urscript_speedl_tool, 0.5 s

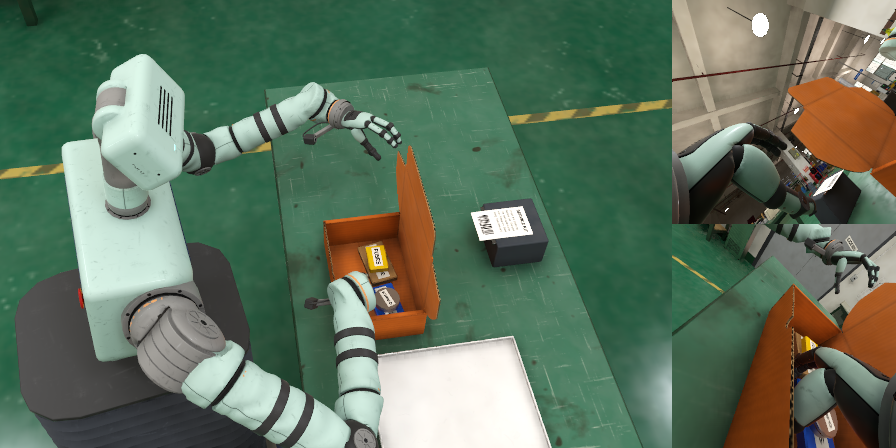R 34 1324 843, 0 100 0, 24 0 97, 62, tips 13 2 105, 18 77 106, 4 77 105. L 100 1177 1137, 67 53 -52, -42 85 31, 66, tips 13 0 105, 18 -78 106, 4 -79 105. Base. Camera 2140, 0 78 62, 100 0 0

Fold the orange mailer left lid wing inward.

speedl(in_tool([0.000, 0.001, 0.014, 0.00, 0.00, 0.00]), a=5) # right
rq_move(58) # right
set_thumb([0.000, 0.000, 0.000]) # right
set_index([0.000, 0.000, 0.000]) # right
set_middle([0.000, 0.000, 0.000]) # right
speedl(in_tool([0.009, 0.001, 0.022, 0.06, 0.05, 0.05]), a=5) # left
rq_move(45) # left
set_thumb([0.000, 0.000, 0.000]) # left
set_index([0.000, 0.000, 0.000]) # left
set_middle([0.000, 0.000, 0.000]) # left
set_base([0.000, 0.000, 0.000])
